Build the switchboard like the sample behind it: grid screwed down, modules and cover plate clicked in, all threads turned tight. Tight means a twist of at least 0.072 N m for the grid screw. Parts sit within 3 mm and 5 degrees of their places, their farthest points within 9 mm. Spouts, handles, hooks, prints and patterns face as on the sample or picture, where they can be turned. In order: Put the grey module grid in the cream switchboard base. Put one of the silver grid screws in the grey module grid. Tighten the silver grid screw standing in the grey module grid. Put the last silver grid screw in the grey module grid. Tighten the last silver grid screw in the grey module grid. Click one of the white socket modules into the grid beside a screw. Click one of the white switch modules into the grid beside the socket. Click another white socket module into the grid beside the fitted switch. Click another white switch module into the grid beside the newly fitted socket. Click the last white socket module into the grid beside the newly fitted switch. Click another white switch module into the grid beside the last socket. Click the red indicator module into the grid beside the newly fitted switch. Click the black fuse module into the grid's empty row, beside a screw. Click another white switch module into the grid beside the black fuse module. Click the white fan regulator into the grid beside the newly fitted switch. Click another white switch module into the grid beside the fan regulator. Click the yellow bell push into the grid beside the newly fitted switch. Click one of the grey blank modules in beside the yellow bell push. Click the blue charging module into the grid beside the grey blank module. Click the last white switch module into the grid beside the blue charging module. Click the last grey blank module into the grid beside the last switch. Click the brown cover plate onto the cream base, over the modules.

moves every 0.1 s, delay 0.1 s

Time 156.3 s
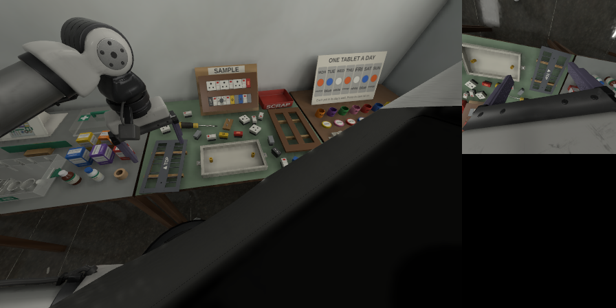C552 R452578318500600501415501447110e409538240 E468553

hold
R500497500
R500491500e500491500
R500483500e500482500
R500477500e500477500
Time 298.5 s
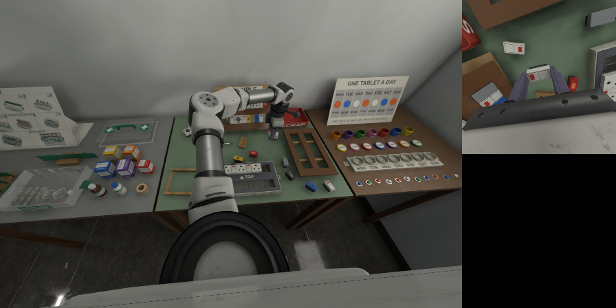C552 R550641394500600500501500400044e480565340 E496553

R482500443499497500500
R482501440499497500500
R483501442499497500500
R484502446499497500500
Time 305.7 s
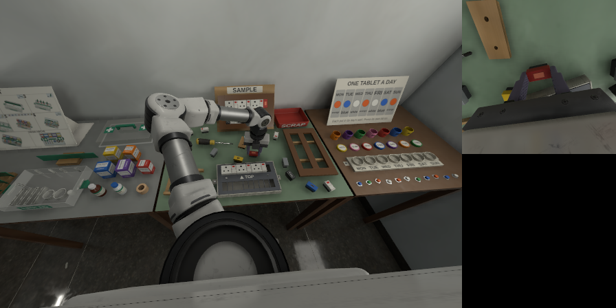C552 R528655375500600500599500486044e458562331 E496553

R500476500500501500500
R501467498500503500500
R504469493500511500500
R508477488500520500500
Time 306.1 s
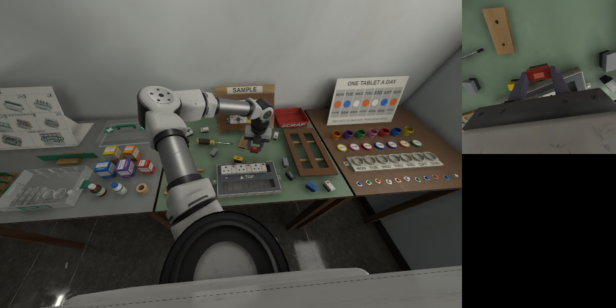C552 R529643374500600500598500479044e456555329 E496553

R513488481500532500500
R517496476499541500500
R519500473499546500500
R519501472499547500500
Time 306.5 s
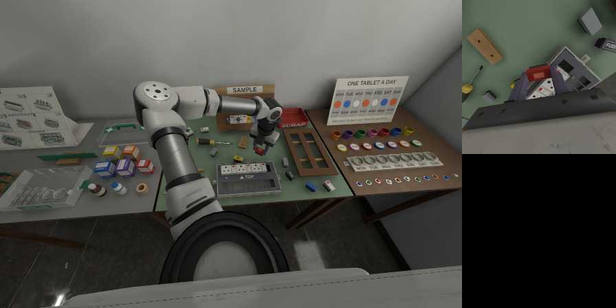C552 R535640366500600500577500436044e457554329 E496553

R518501473500546500500
R516502475500542500500
R512506480499532500500
R508509487499522499500
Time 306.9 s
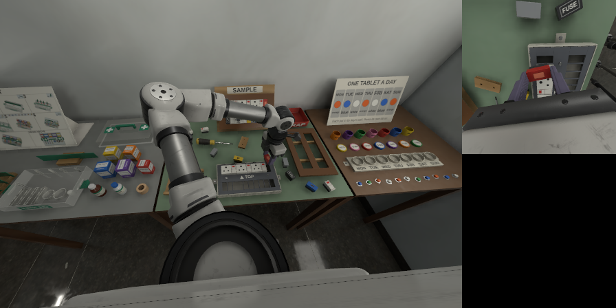C552 R542641355500600501523501403044e459555331 E496553

R504508494499511499500
R501505498500504500500
R500503500
hold
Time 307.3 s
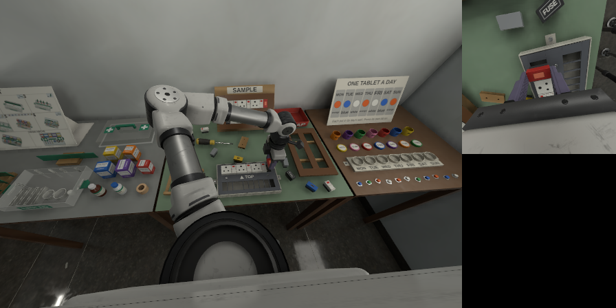C552 R544644352500600500508500400044e460557332 E496553

hold
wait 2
R500503500500499500500
R500506500
R501511500
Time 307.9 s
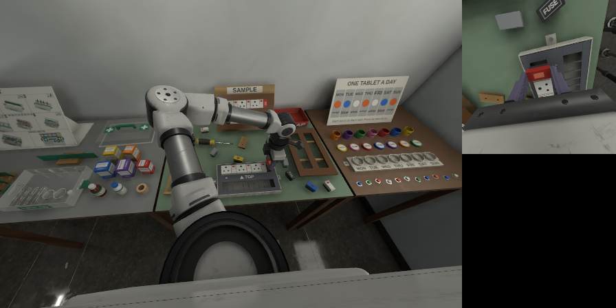C552 R544645352500600500509500400044e460558332 E496553

R501515500
R500517500
R499516500
R500516499
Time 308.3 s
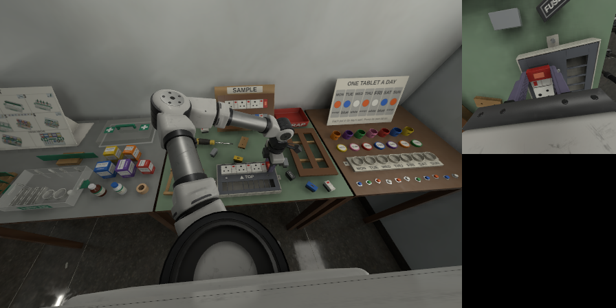C552 R544652352500600500509500400044e462561333 E496553

R500516499
R500515500
R500512500
R500507500
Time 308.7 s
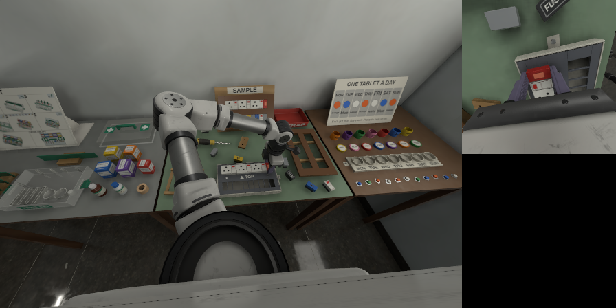C552 R544653353500600501509501400044e462562334 E496553

R500502500
R500499500
R500498500
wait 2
R500500500500500500500
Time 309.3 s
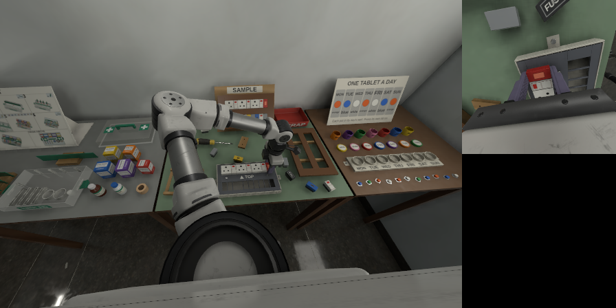C552 R544653352500600500509500400044e461562333 E496553

hold
hold
hold
R500500500500500500510
R500500500500500500508
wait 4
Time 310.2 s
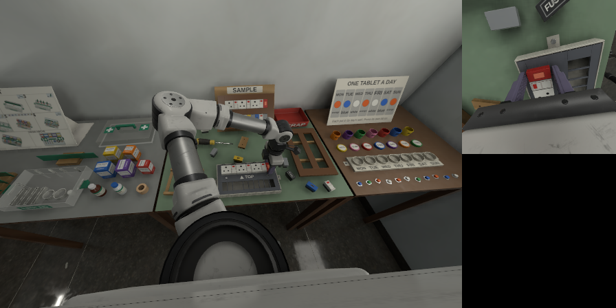C552 R544653352500600500509500400052e462562333 E496553

R500497500
R500491500
R501484500
R502477499500499500500
R508477497500496500500
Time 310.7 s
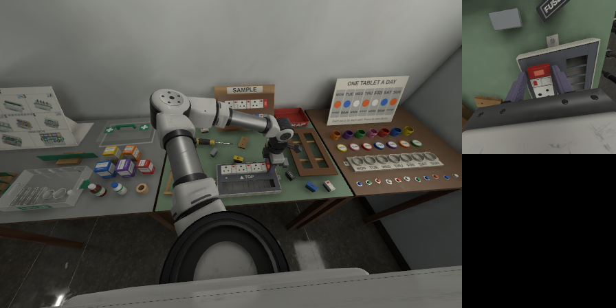C552 R544648352500600500509500400052e461558332 E496553

R520487493500490500500
R533498488500485500500
R543503484500480500500
R545506482500479500500
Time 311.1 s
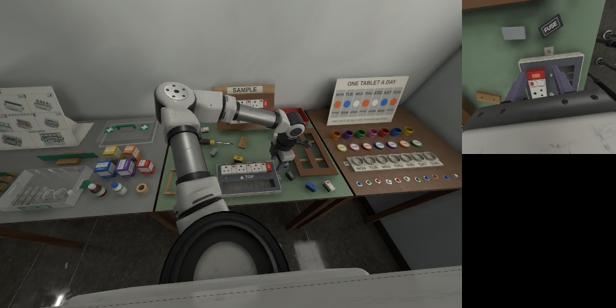C552 R552643349500600500522500402052e467557335 E496553

R537510485500483500500
R524512490500488500500
R512509496500494500500
R504505499
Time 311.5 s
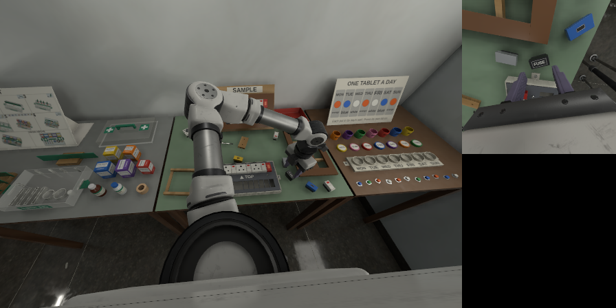C552 R568647343500600500547500412052e483560340 E496553

hold
hold
hold
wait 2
R500505501
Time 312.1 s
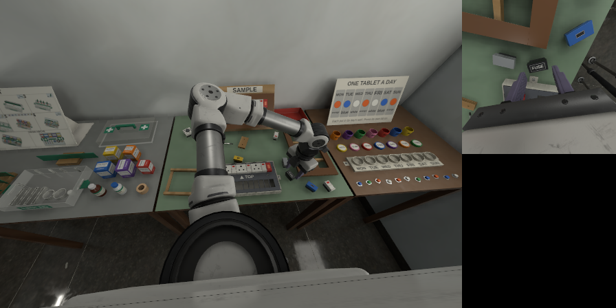C552 R569648343500600500547500412052e484560340 E496553

R500511502
R501518502
R501520502
R500514501
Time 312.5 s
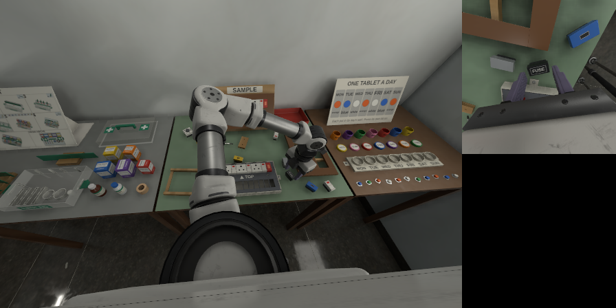C552 R569654343500600500547500412052e485564341 E496553

R500505500500499500460
R500501500500499500460
R500500500500500500460
R500500500500501500460
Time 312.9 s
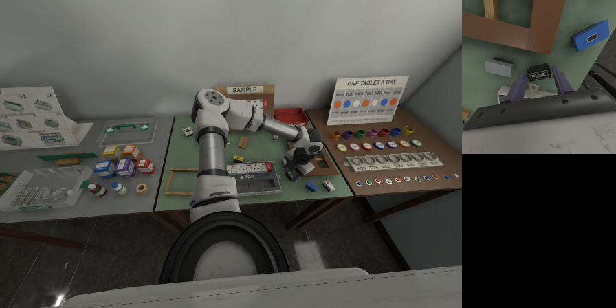C552 R569656344500600500548500412045e485565341 E496553

R500499500500500500490
R500494500500500500490
R500486500500500500490
R498474499500498500500
